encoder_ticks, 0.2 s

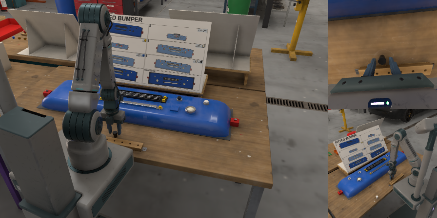R joints -16 33 0 144 -2 3 9, 342 81 31, 0 0 -100, 16 -99 0, 38. Torso joints 578. Base. Camera -504 -559 890, 75 33 -57, 41 -91 0
1865,2425,2048,3688,2025,2080,2147,38,578,0,0,2048

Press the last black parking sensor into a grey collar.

1866,2425,2048,3688,2025,2080,2146,38,578,0,0,2048
